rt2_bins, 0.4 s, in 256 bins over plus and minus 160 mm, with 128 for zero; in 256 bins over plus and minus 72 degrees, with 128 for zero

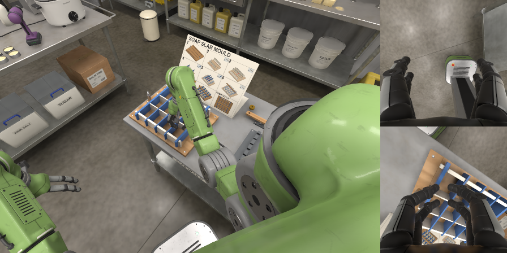R 506 -260 124, 1 4 -100, 63 77 4, 15, tips 18 -15 147, 18 16 146, -18 16 146, -18 -15 147. L 476 268 129, 0 0 -100, 0 -100 0, 126, tips 18 74 147, 18 -74 147, -18 -74 147, -18 74 147. Base. Head -33 55. Camera 92 -40 774, 48 -31 -82, -55 -84 0

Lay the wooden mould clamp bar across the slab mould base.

0 121 115 128 128 128 132 202 128 122 128 128 134 128 128 134 128 128 122 128 128 128 128 128 128 128 0 128 128 128 128 128 128 128 128 128 128 128 128 128 128 128 128 128
